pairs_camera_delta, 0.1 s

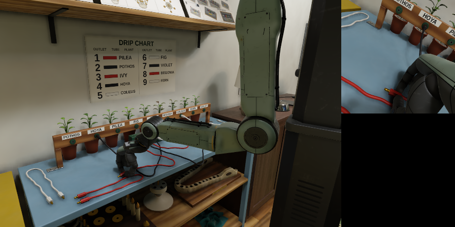R -185 248 864, -12 98 18, -67 -21 71, 0, tips 21 42 128, 25 67 131, 8 53 79, -14 50 71. Base. Camera 1263, 1 -96 -28

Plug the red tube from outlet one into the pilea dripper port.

position x=+0 y=+1 z=+0 rotation rx=-3.5 ry=-4.9 rz=+2.3 thumb thumb_x=+3 thumb_y=+17 thumb_z=-9 index index_x=+3 index_y=-17 index_z=-11 middle middle_x=+0 middle_y=+1 middle_z=-2 ring ring_x=+0 ring_y=+1 ring_z=-2 | base forward=+0 left=+0 turn_left=+0.0
